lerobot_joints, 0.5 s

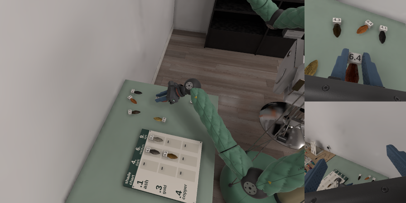R joints 24 53 6 113 -75 54 -22, 750 -420 579, 62 78 -9, 76 -63 -13, 110. L joints 24 11 -45 98 -21 -74 -123, 825 -14 81, 82 12 -56, 15 -99 0, 25. Torso joints 821. Base. Camera 647 667 916, 19 -60 -78, -96 -29 -1
{"right_j1.pos": 23.9, "right_j2.pos": 52.9, "right_j3.pos": 5.9, "right_j4.pos": 113.1, "right_j5.pos": -75.5, "right_j6.pos": 54.5, "right_j7.pos": -21.6, "right_grip.pos": 100, "left_j1.pos": 24.0, "left_j2.pos": 10.9, "left_j3.pos": -45.3, "left_j4.pos": 98.0, "left_j5.pos": -21.4, "left_j6.pos": -73.8, "left_j7.pos": -123.1, "left_grip.pos": 23, "t1.pos": 820.7, "forward.pos": 0.0, "left.pos": 0.0, "turn_left.pos": 0.0}

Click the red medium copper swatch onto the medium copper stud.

{"right_j1.pos": 23.9, "right_j2.pos": 52.9, "right_j3.pos": 5.9, "right_j4.pos": 112.9, "right_j5.pos": -75.4, "right_j6.pos": 54.6, "right_j7.pos": -21.7, "right_grip.pos": 100, "left_j1.pos": 16.2, "left_j2.pos": 22.3, "left_j3.pos": -42.6, "left_j4.pos": 111.4, "left_j5.pos": -17.1, "left_j6.pos": -72.4, "left_j7.pos": -124.6, "left_grip.pos": 0, "t1.pos": 820.7, "forward.pos": 0.0, "left.pos": 0.0, "turn_left.pos": 0.0}
